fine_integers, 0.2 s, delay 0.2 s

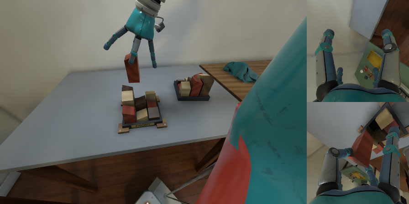R 433 -263 229, 33 26 -91, -74 66 -8, 36, tips 0 -24 122, 85 0 118, 0 25 122, -80 0 120. L 264 404 393, 65 -55 -52, -75 -55 -36, 126, tips 0 73 123, 73 0 123, 0 -73 123, -73 0 123. Base. Head -46 43. Camera 134 -59 353, 51 -52 -68, -72 -70 0
43307,-26308,22882,-11287,24690,1477,3561,0,-2447,12229,8475,0,11772,0,2454,12224,-7963,0,12022,26401,40361,39316,22152,-14214,14699,12610,0,7271,12312,7281,0,12308,0,-7281,12307,-7279,0,12308,0,0,0,-7991,7492

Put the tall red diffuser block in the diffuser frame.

42437,-27627,21853,-12372,24503,2682,2103,0,-367,11144,8471,0,11786,0,-746,10424,-7531,0,12162,26428,40362,39306,22160,-14208,14684,12610,0,7274,12311,7282,0,12307,0,-7282,12307,-7282,0,12307,-3,-6,5,-7986,7495
